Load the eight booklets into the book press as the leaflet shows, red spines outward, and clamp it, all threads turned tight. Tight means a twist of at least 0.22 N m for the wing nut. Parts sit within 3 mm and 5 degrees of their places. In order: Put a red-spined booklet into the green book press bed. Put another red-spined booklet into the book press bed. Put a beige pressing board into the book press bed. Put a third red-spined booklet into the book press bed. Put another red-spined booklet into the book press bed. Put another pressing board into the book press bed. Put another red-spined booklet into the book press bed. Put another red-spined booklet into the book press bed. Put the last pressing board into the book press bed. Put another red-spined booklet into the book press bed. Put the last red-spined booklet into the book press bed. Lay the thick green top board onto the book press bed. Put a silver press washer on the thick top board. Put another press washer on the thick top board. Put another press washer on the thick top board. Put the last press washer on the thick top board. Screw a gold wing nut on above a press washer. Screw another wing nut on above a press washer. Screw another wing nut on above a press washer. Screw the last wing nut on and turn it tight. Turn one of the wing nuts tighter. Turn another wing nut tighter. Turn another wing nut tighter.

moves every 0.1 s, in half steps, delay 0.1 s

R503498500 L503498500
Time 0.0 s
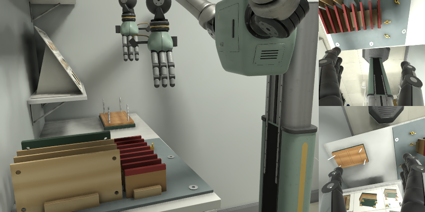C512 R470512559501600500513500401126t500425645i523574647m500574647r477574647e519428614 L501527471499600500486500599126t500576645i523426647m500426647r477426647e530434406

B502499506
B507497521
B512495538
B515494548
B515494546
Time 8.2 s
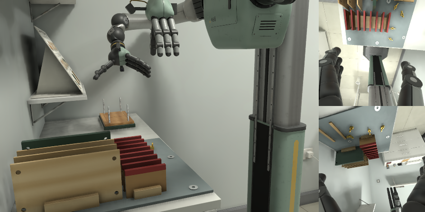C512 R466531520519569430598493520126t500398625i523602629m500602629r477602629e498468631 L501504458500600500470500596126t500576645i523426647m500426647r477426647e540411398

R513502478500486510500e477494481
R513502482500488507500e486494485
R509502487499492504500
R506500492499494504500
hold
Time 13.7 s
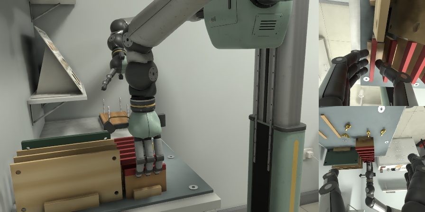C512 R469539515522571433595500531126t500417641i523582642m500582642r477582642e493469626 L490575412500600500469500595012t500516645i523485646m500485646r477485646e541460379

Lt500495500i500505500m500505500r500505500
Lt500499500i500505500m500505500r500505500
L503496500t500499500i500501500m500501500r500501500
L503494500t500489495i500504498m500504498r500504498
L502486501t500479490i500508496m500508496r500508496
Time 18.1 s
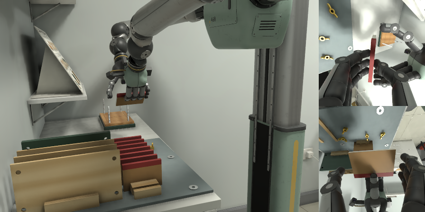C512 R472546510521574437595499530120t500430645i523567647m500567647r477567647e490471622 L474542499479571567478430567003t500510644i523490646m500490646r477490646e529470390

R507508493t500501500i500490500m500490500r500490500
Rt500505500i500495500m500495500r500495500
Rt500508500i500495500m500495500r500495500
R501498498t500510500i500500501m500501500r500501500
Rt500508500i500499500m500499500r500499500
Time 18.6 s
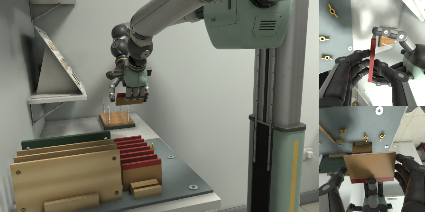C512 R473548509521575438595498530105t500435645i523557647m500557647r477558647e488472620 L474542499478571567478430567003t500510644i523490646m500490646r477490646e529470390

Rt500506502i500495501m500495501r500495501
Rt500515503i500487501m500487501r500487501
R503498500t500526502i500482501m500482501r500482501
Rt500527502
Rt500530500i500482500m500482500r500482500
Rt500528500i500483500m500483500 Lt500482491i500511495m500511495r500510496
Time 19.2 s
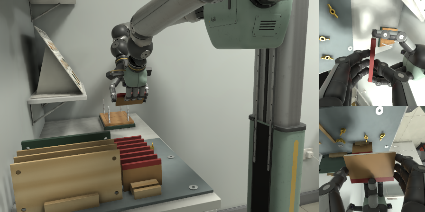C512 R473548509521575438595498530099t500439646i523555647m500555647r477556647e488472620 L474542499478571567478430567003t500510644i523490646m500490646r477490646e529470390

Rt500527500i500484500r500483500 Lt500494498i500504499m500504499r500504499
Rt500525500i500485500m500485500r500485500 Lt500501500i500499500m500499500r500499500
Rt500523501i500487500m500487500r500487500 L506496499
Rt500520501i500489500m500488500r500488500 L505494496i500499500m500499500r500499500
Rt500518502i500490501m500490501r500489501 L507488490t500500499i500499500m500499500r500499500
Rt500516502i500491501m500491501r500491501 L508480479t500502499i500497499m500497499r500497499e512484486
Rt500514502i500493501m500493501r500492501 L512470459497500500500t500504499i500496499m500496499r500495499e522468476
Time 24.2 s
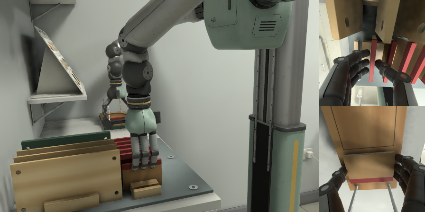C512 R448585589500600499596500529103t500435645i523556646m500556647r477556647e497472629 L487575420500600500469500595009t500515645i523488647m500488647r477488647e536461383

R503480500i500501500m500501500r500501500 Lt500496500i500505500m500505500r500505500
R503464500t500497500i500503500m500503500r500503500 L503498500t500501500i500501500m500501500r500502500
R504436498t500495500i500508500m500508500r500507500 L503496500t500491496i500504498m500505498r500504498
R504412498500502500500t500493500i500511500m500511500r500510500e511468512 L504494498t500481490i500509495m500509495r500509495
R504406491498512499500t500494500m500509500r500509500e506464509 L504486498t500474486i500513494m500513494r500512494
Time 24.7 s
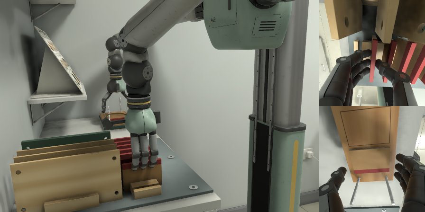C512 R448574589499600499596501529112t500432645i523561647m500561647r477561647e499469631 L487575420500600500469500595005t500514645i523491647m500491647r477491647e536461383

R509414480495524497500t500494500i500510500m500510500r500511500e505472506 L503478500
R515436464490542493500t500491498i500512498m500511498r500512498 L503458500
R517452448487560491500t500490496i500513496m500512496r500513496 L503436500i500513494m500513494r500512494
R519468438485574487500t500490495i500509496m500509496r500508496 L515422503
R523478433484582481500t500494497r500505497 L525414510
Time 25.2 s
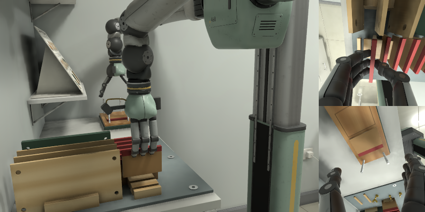C512 R451556580502600491600497491126t500420643i523579644m500578644r477579644e501463634 L487564420499600500469500595003t500512644i523491646m500491646r477491646e538456382

R525482430485586480500t500497498 L523422526506500502500e521460491
R525480427484588477500m500501499 L515436548513500502500
R521480429485586472500 L500460573519500504500
R522482427487586469500 L485478595527500507500
R522482427489584468500e488502489 L478490604530500509500
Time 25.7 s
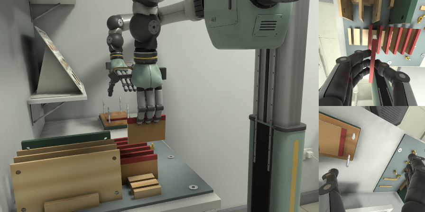C512 R457551561509596474559474423126t500416640i523582642m500582642r477582642e499464632 L490547434496599511469488594003t500512644i523491646m500491646r477491646e543448379

R522480430488582465500 L478492604530500509500
R524480431489582460500 L481492604530500509500
R526482428491582457500 L481490604532500510500
R525480427492580455500 L478490604532500510500e479526512
R525480427492578453500 L478490604532500510500
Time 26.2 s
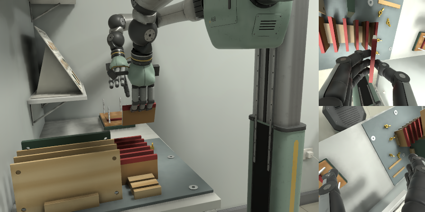C512 R463546540514589457477461411126t500416640i523582642m500582642r477582642e497466630 L483545463488592538472460587003t500512644i523491646m500491646r477491646e538454381

R522482430493576451500 L478492604532500510500
R522482430495574448500e484510484 L478492602530498509500
R523482433495568448500 L479492595529498511500
R520484436496562451500 L482492588528500510500
R517488451498546462500 L487494564520500507500
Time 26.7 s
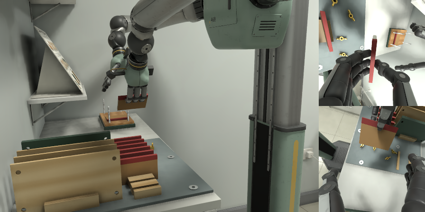C512 R468541521519579442413486452126t500416640i523582642m500582642r477582642e494470626 L476543492480576561476436573003t500512644i523491646m500491646r477491646e531464387

R511492471498528474500 L492496539512500504500
R508494486499514487500 L500498517
L502498504503500502500
hold
hold
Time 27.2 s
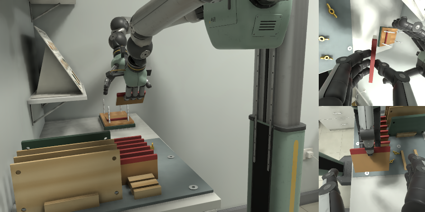C512 R470540515521576438405501470126t500416640i523582642m500582642r477582642e492472625 L474542499479571567478429567003t500512644i523491646m500491646r477491646e528470390

R505504493t500503502i500496502m500498501r500497502
R506512487498500499500t500506504i500493504m500495503r500494504
R509524477t500509504i500490504m500491504r500490504
R511530471497500500500t500511504i500488503m500489504r500489503 L503498500
R511526474t500511502i500488501m500489502r500488501
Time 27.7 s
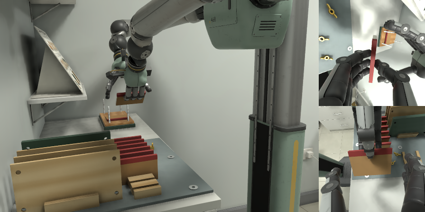C512 R472544512521575437405502470126t500422643i523575646m500576645r477575646e491474623 L474542499478571567478429567003t500512644i523491646m500491646r477491646e529470390

R509516484t500506501i500490500m500491501r500489500
R507508493t500503500i500491500m500491500r500490500
Rt500503500i500491500m500491500r500490500
Rt500506500i500495500m500490500r500495500
Rt500509500i500495500m500495500r500495500
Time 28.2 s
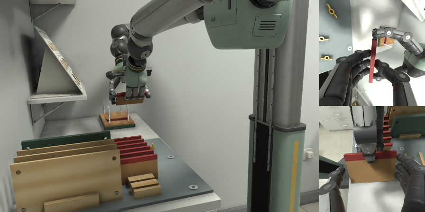C512 R473547509521574437405501470112t500431645i523559647m500561647r477558647e490477621 L474542499478571567478429567003t500512644i523491646m500491646r477491646e529470390

Rt500511500i500499500m500495500r500499500
Rt500504500i500498500m500498500r500498500
Rt500508502i500493501m500493501r500493501
Rt500519503i500486501m500487501r500487501
Rt500527502i500483501m500484501r500483501
Rt500526502i500485501r500485501
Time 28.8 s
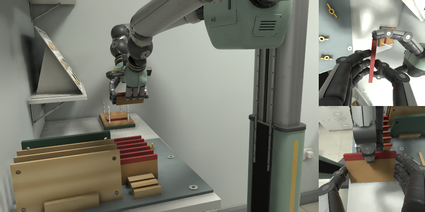C512 R473547509521574437405501470100t500438646i523556647m500556647r477555647e490477621 L474542499479571567478429567003t500512644i523491646m500491646r477491646e529470390

Rt500527500i500483500m500483500r500483500 Lt500483491i500510495m500510495r500510496
Rt500525500i500484500m500484500r500484500 Lt500494498i500503499m500504499r500503499
Rt500524500i500485500m500485500r500485500 Lt500501500i500499500m500499500r500499500
Rt500522501i500487500m500487500r500487500 L502496497
Rt500519502i500489501m500489501r500489501 L503494495t500501500i500499500m500499500r500499500
Rt500516502i500490501m500491501r500491501 L505488489
R503498500t500514502i500492501m500492501r500492501 L508480479t500502500i500497500m500497500r500497500
Rt500512502m500493501r500493501 L510470461497498500500t500502499
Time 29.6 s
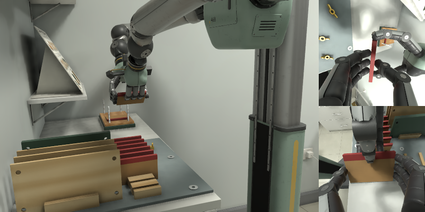C512 R473547509521574437405501470100t500437645i523555646m500555647r477554647e490477621 L474541498478571567478429567008t500514644i523489647m500489647r477489646e530469389

R499498504500496503500i500493500r500493500 L510468441493498500500t500502500i500497500m500497500r500497500e527462472
R490500535501474523500m500493500 L501480418484498501500i500497500m500497500r500498500
R481504569501450544500 L491496398477498501500r500498500
R476506590503438556500m500494500r500494500 L484508391473496500500
R475506595504432554500t500512502i500494501e516464523 L482514390470496501500
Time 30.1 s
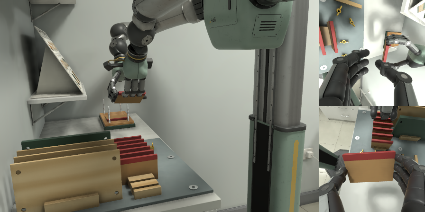C512 R470548517520578441414486452101t500436645i523555646m500554646r477554647e492474624 L474536480476577559477437574013t500516644i523485647m500485647r477486646e538460381

R474506596505428552500t500511502i500495501m500495501r500495501 L482514387467496501500t500501501
R473506594506426551500t500510502 L481514384467496501500
R474506592508424547500 L481514384468496500500
R473506594509422546500t500511501 L480514383468496500500e500472503
R474506592509422543500t500514501i500493500m500494500r500494500 L480514386467496499500
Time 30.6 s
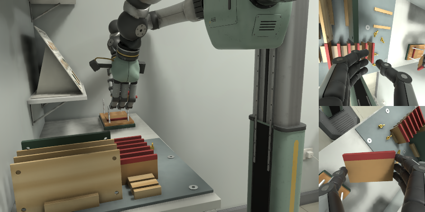C512 R462550543515588455477459412101t500436645i523555647m500555647r477554647e497467631 L469540448474590534474460588015t500517645i523485647m500485647r477485646e543453378

R473506594510420541500t500515502m500493500r500493500 L480514386467496499500
R473506594511418537500i500492500 L483516385468496500500
R474506592511418532500t500513502 L481516389468496500500
R474508592513416531500i500493501 L474518394470496501500
R473506594514416529500t500512502i500494501m500494501r500494501 L468520407476496500500
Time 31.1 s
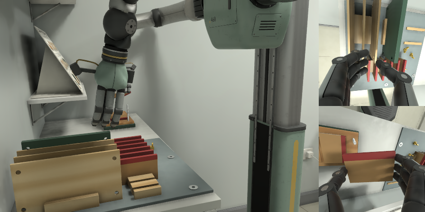C512 R454553569510595472557471423101t500436645i523555646m500554646r477554647e502464634 L464545416475597506471487595015t500517645i523485647m500485647r477485646e543449379

R473506594516416526500t500511502m500495501r500495501 L457528433483498500500
R474508592517414521500t500510502i500495501 L445530456
R476510590517416517500t500511502i500494500r500495500e498490499 L452526478497500500500
R476512586516420516500t500513502i500493500m500494500r500494500 L468516490
R480520574515432513500t500515502m500493500r500493500 L486508495499500502500
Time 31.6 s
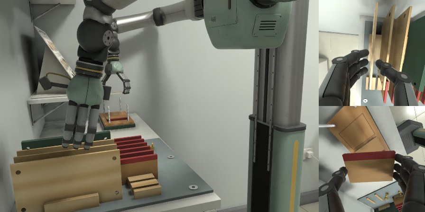C512 R446556595505599490599494487101t500436645i523555647m500555647r477554647e504462636 L452552399476597493469499595015t500517645i523485647m500485647r477485646e534452384

R487532557513448506500
R493546534509466504500t500513502r500494500
R496558517505480503500t500512502i500494501m500494501
R499564504m500495501
R501562498t500511502i500495501r500495501
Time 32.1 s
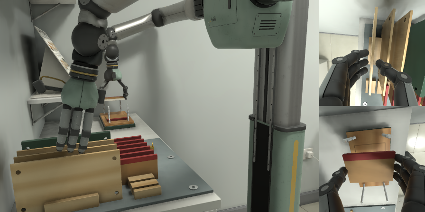C512 R442566609501600499596499530101t500436645i523555646m500554646r477554646e503464635 L450553399475597492469500595015t500517645i523485647m500485647r477485646e533452386

R503546500m500495500
R503528500i500494500
R504510498t500513502i500493500m500494500r500494500
R504500498t500514502m500493500r500493500
Rt500513502
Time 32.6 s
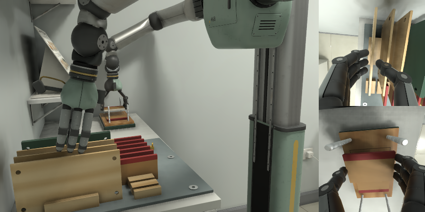C512 R442578609501600499595499530101t500436645i523555646m500555646r477554647e501468633 L450553399475597492469500595015t500517645i523485647m500485647r477485646e533452386

Rm500494501
Rt500512502i500494501m500495501r500495501
Rt500511502i500495501
R503502500t500510502 L503504500
R504510498502498501500t500512501i500494500r500494500 L501514498
R506520499t500514502i500493500m500493500r500493500 L498522496
R506528499t500515502i500492500 L495528497
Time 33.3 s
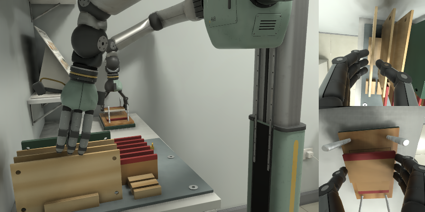C512 R442579609500600500595500531101t500436645i523555647m500555647r477555647e501468633 L449554399475597492469500595015t500517645i523485647m500485647r477485646e532453386

R504528501t500514502 L495528497
R503518500t500513502i500493501 L497526498
R503506500 L500518497
R504502498t500511502i500494501m500494501r500494501 L501510498
L501506498
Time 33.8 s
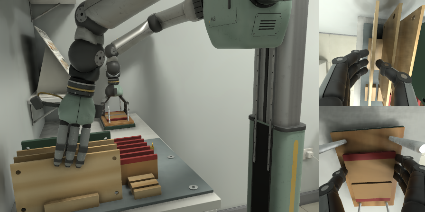C512 R442585609500600500595499531101t500437645i523555646m500555646r477554646e499470632 L448561398476597492469500595015t500517645i523485647m500485647r477485646e530457388

Rt500510502m500495501r500495501
hold
Rt500511502
Rt500512502
Rt500513502i500493501m500494501r500494501
hold
Rt500513502 L503496500
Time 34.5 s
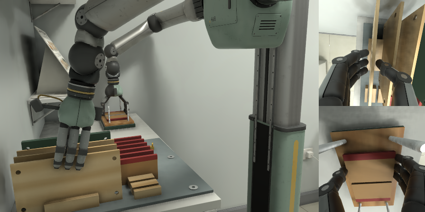C512 R442585609501600500595499531101t500437645i523555646m500555646r477555647e499471631 L447562398475597492469500595015t500517645i523485647m500485647r477485646e530458388

Rm500493500r500493500
Rt500514501
hold
Rt500514502
Rt500510502i500494501m500495501r500495501 Lt500498500i500502500m500502500r500501500
R503500500t500503501i500498500m500498500r500498500 L503500500t500494500i500505500m500506500r500505500
R503498500t500499500i500501500m500501500r500501500 Li500505500
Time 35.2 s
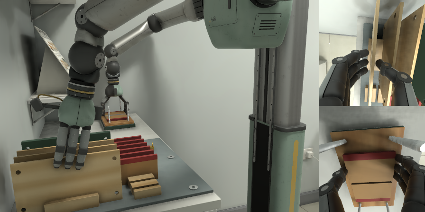C512 R442585609501600501595499531101t500437645i523555646m500555646r477555646e499471631 L447562398475597492469500595015t500517645i523485647m500485647r477485646e530458388

L503502500t500494500i500505500m500506500r500505500
R504496498i500501500m500501500r500501500 Lt500494500i500505500m500506500r500505500
R506488499t500499500i500502500m500501500r500501500 Lt500497500i500505500m500506500r500505500
R503478500t500497500i500504500m500503500r500503500 L503496500t500500499i500501500m500501499r500505500
R503464500t500494500i500508500m500508500r500508500 Lt500493497i500503499m500504498r500502499
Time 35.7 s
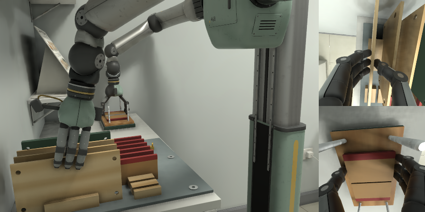C512 R442584609500600500595500531104t500435645i523557646m500556646r477556646e500470632 L447562398475597492469500595003t500512646i523491647m500491648r477491647e530458388

R504448498i500509500m500510500r500510500 L503496500t500482491i500507496m500509495r500506496
R503434500t500498500 L503488500t500473485i500512494m500513494r500510494
R503426500500498500500t500501500r500504500 L504476498t500473484i500513493m500514493r500512493
R505424496t500502500 L504460498t500475485i500513494m500515493r500513494
R507428493496496499500 L507446500
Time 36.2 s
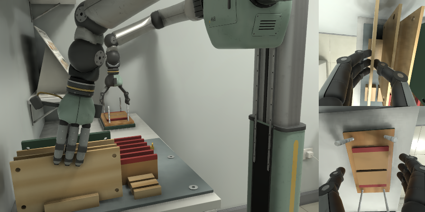C512 R442570609500600500595500531119t500430645i523566646m500566646r477566646e504465636 L447560398475597492469500595000t500510645i523492646m500492647r477492646e530457388

R510436485491490499500 L523438506e513460492
R513448478488486496500e505482503 L544438514e528460481
R517458468482480495500 L569440519e546464469
R520466461475474494500 L586444524
R525474454469470495500 L601446527
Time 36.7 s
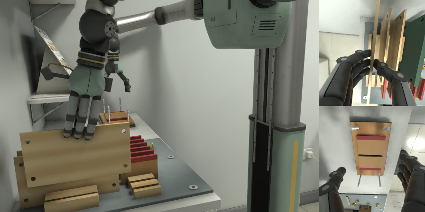C512 R444554604502600491591502541118t500432645i523566646m500567646r477567646e508461639 L456545401475596492469500595000t500510644i523492646m500492647r477492646e538447382

R526478450467468499500 L603446528
R525482447466468500500 L603446531
R525484447466468500500 L598450535503500500500
R524484448464468502500 L584460540506500502500
R524484448462470505500 L570470547513498506500e555494480
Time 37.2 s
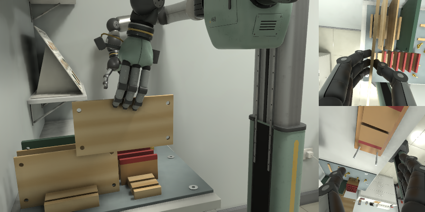C512 R451549590512592463576516564118t500432645i523566646m500567646r477567646e510461640 L483531410474596493469499595000t500510644i523492646m500492647r477492646e557441373

R526484450461472507500 L550484557522498511500
R528482446463472508500 L535494569531498515500
R527482448461474510500 L518508579539498518500
R527484448460476511500 L503516583545498519500
R527486448461476514500 L500522588547498521500
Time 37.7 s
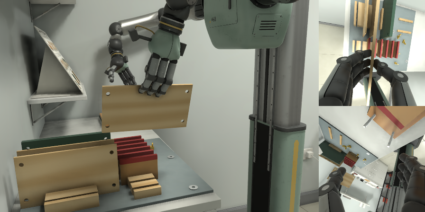C512 R458544575520575437555544571118t500432645i523566646m500567646r477567646e512462641 L494527428463592513469475592000t500509644i523492646m500492647r477492646e572446368

R525484447461478514500 L497520588548498522500
R525484447460480516500 L497518588549500520500
R527484448459482517500 L497520588551500518500e514544498
R527484448459482517500 L497522588551500518500
R527486448459484517500 L495522587551502518500
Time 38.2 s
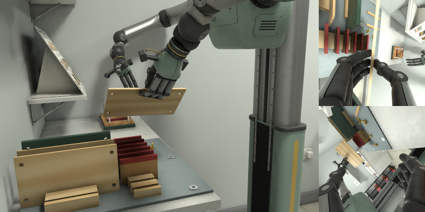C512 R465540560526550418533575557118t500432645i523566646m500567646r477567646e513465642 L492533453448570548476433571000t500509644i523492646m500492647r477492646e580459366

R525486447459488520500 L496522585550502516500
R525486447458490522500 L495524587550504516500
R527486448458492522500 L497524588550506516500
R526486450459494520500 L495524587548506514500e432588538
R526486452463496518500 L496524585550506513500e430596551
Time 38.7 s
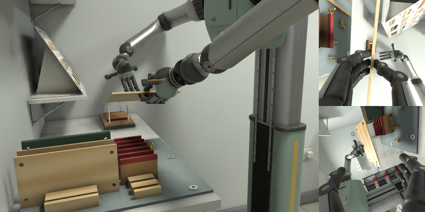C512 R471536546531521407512596526118t500432645i523566646m500567646r477567646e512469641 L490539477442534574490407534000t500509644i523492646m500492647r477492646e569477369

R520488461470498515500 L496522578545506512500e444596556
R514492473479500509500 L500516559532506510500
R510494485487500505500 L502508538520504507500
R507496493 L503504520510502502500
R505498496499502502500
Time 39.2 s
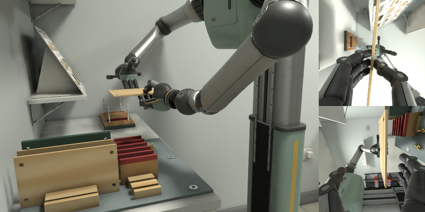C512 R475533537532501405500600501118t500432645i523566646m500567646r477567646e510475638 L488543496445502584500400502000t500510644i523492646m500492647r477492646e557497381

Lt500476487i500514494
hold
hold
hold
L501498498
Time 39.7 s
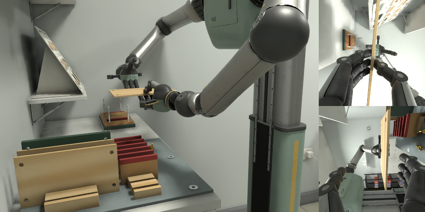C512 R476533536531500405499600500118t500432645i523566646m500567646r477567646e510475638 L488543496446500584500400500000t500510645i523492646m500492647r477492646e556498381

hold
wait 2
R503502495t500504500i500496500m500496500r500496500
R505508493t500508500i500492500m500492500r500492500
R504516491t500511500i500490500m500489500r500490500
R506522487502498501500t500510500i500489500m500489500r500489500
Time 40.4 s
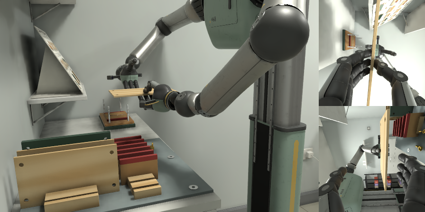C512 R476534536531500405499600500111t500435645i523563646m500563646r477563646e510476638 L488543496446501584500400500000t500510645i523492646m500492647r477492646e556498381

R509528484t500508500i500489500m500489500r500489500
R507528483t500506500i500488500m500489500r500488500e480512483
R507526483503500500500t500506500i500488500m500488500r500488500
R507520480t500507500i500488500m500488500r500488500
R508518481t500508500i500488500m500488500r500488500
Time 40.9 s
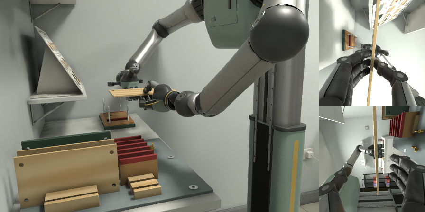C512 R477541532532501405499600501083t500446645i523546646m500546646r477546646e506479634 L488543496446501584500400500000t500510645i523492646m500492647r477492646e556498381

R508510481t500509500i500488500m500488500r500488500
R508506481t500510500i500488500m500488500r500488500
R509502484t500510500i500488500m500488500r500488500
R506500487t500510500i500488500m500488500r500488500
R506498492t500511500i500488500m500488500r500488500
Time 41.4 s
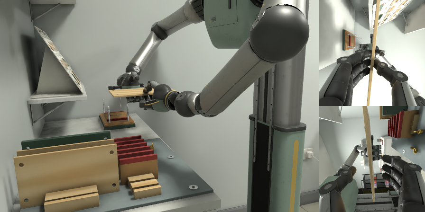C512 R479544527532502405499600502055t500457645i523529646m500529646r477529646e504481632 L488543496446501584500400500000t500510645i523492646m500492647r477492646e556498382

R503498495t500512500i500490500m500489500r500489500
Rt500512500i500495500m500495500r500495500
Rt500512500i500496500m500496500r500496500
Rt500512500
Rt500504500i500499500m500499500r500499500
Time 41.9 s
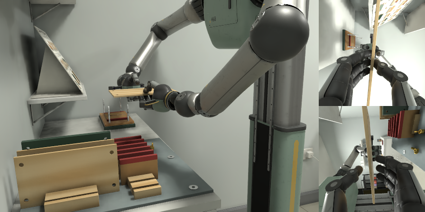C512 R479544526532502405499600502027t500472645i523517647m500517646r477517647e504482632 L488543496446501584500400500000t500510645i523492646m500492647r477492646e556498382

Rt500506498i500495499m500495499r500495499
Rt500502500i500499500m500499500r500499500
Rt500505500i500498500m500498500r500498500
Ri500496500m500496500r500496500
Rt500504500
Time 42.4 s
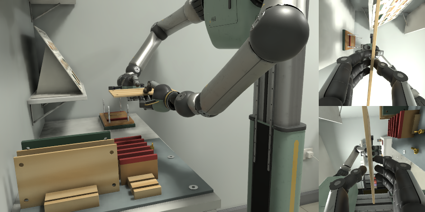C512 R479544526532502405499600502016t500480645i523513646m500513646r477514646e504482632 L488543496446501584500400500000t500510645i523492646m500492647r477492646e556498381

Rt500505500i500495500m500496500r500495500
Rt500505500i500496500m500496500r500496500
Rt500505500i500496500m500496500r500496500
Rt500505500i500495500m500496500r500495500
Rt500504498i500498499m500498499r500498499
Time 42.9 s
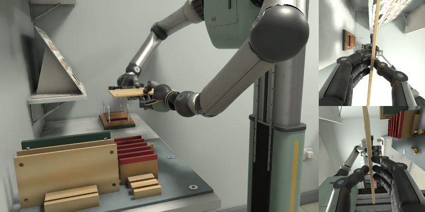C512 R479544526532502405499600502005t500486645i523508647m500508646r477508647e504482632 L488543496446501584500400500000t500510645i523492646m500492647r477492646e556498382

Rt500514493i500494497m500494497r500494497
Rt500523487i500489494m500490494r500489494
Rt500524487i500488494m500488494r500488494
Ri500487494r500487494
hold
Rm500488495
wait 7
L504500498t500488494i500507497m500508497r500507497
Lt500499500i500501500m500501500r500501500
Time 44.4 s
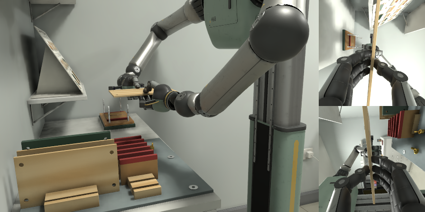C512 R479544526532502405499600502000t500488644i523506646m500506646r477506646e504482632 L488543496446501584500400500000t500510645i523492646m500492647r477492646e556498382

L505498496t500501500i500499500m500499500r500499500
L505498493
L510498485t500500499i500499499m500499499r500499499
L517498475t500500499i500499499m500499499r500499499
L525500457496500499500t500504500i500495500m500495500r500495500
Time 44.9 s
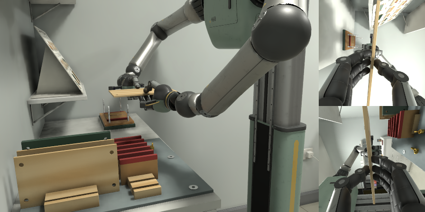C512 R479544526532502405499600502000t500488644i523506646m500506646r477506646e504482632 L489543495446500584500400500004t500512645i523491647m500490647r477490646e557498381

R503500507500504500500 L527500441490500498500t500507499i500493500m500492499r500492500
R497504539500524500500 L517500434475502490500t500506500m500494500r500494501
R490510576499544502500 L503502433463502484500t500503500m500497500r500498500
R485512597499554502500 L494502435453502479500
R485510597497556500500 L490502437449504479500r500501500
